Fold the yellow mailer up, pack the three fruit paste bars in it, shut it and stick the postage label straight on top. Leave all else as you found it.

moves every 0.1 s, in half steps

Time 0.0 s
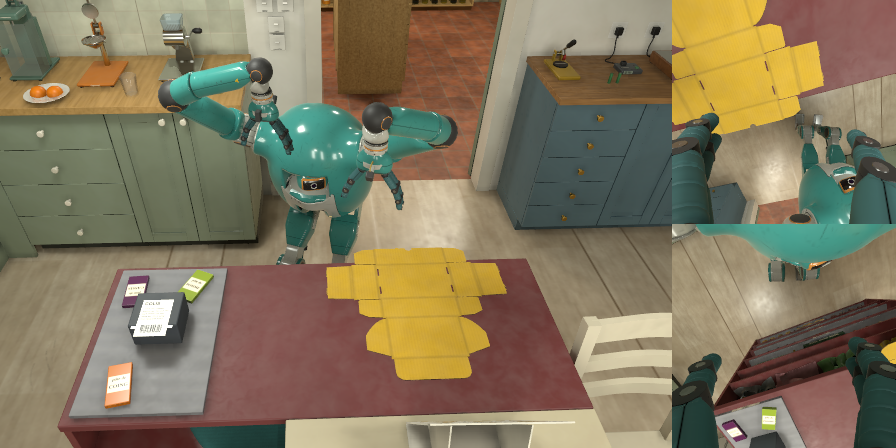C540 R448714597500600500596500472126t500425646i512574647m488574647e380682614 L524711529500600500404500527126t500575645i512426647m488426647e572688573

hold
R500494500e501504489 L500494500
R501482501e504508472 L500480503e500482506
R500466503499500501500e511502464 L500464503499500501500e498466507
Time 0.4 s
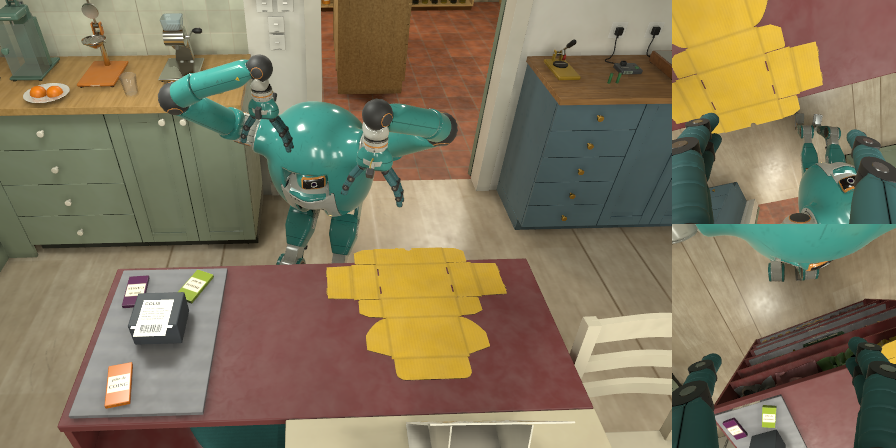C540 R448712597500600500596500472126t500425646i512574647m488574647e380683611 L524709529500600500404500527126t500575645i512426647m488426647e572686574

R500454503e513492467 L503450503e497458505
R500444503e516480475 L503442503e494454505
R501452501e512476484 L501450501499500499500e496456504
R501456501e507468493 L499454501e497456505
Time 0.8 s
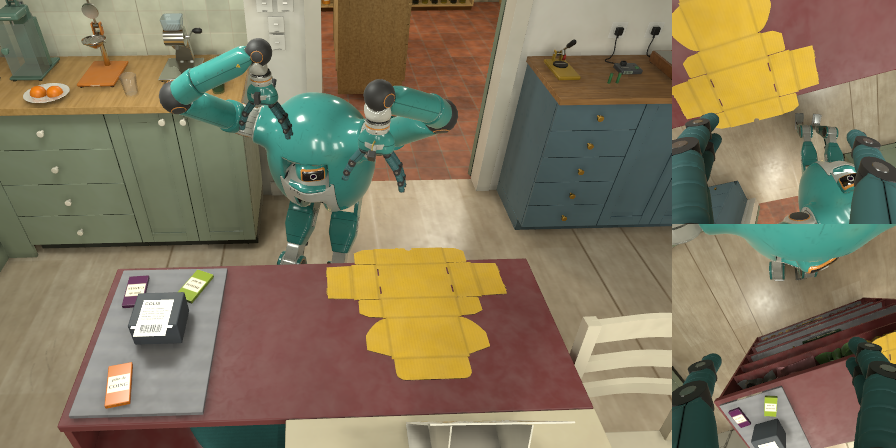C540 R448700598499600499596500472126t500425646i512574647m488574647e383679606 L524696530500600498404500527126t500575645i512426647m488426647e571677575

R501458501499500501500e504460504 L499456501e498456504
R500456500e502456511 L500456500e498456504
R500456500500500500500e501456513 L500458500e498458504
R499464499e499462511 L500466497e498460504
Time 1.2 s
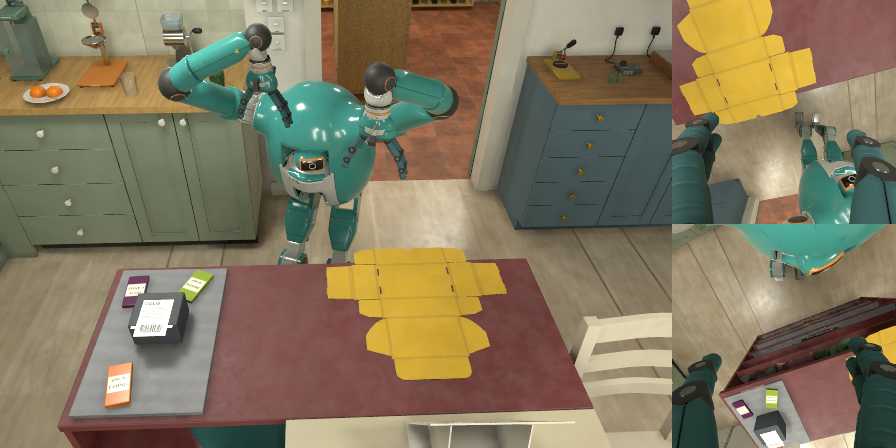C540 R448690598499600498596500472126t500425646i512574647m488574647e384670607 L524686530500600498404501527126t500575645i512426647m488426647e570667576

R498478494501500499500e495470512 L499480496e500464506
R498496491503500500500 L499500493503500500500e499484499
L499506493
hold
